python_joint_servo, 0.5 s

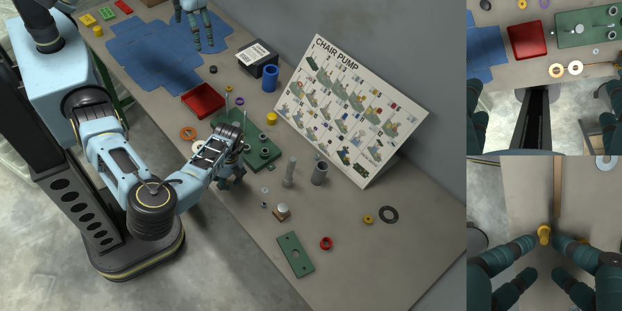R joints -12 97 -6 126 85 -71 29, 351 -359 46, -1 0 -100, 99 15 0, 14, tips 19 -16 131, 19 15 131, -19 15 131, -19 -15 131. L joints 134 -1 -100 67 -45 98 -23, 406 -64 375, 0 0 -100, 0 -100 0, 112, tips 19 66 131, 19 -66 131, -19 -66 131, -19 66 131. Torso joints 676. Base. Camera 103 -843 999, 27 49 -83, 88 -48 0
right.servo_j([-0.211, 1.699, -0.108, 2.198, 1.486, -1.240, 0.498])
right.gripper.move(0.014)
right.move_thumb(0.019, -0.016, 0.131)
right.move_index(0.019, 0.015, 0.131)
right.move_middle(-0.019, 0.015, 0.131)
right.move_ring(-0.019, -0.015, 0.131)
left.servo_j([2.346, -0.016, -1.753, 1.166, -0.787, 1.718, -0.403])
left.gripper.move(0.112)
left.move_thumb(0.019, 0.066, 0.131)
left.move_index(0.019, -0.066, 0.131)
left.move_middle(-0.019, -0.066, 0.131)
left.move_ring(-0.019, 0.066, 0.131)
torso.move(0.676)
base.move(0.000, 0.000, 0.000)

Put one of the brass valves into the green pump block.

right.servo_j([-0.324, 1.669, -0.016, 2.186, 1.448, -1.241, 0.503])
right.gripper.move(0.005)
right.move_thumb(0.019, -0.011, 0.129)
right.move_index(0.019, 0.007, 0.129)
right.move_middle(-0.019, 0.007, 0.128)
right.move_ring(-0.019, -0.007, 0.128)
left.servo_j([2.345, -0.015, -1.754, 1.170, -0.788, 1.715, -0.401])
torso.move(0.677)
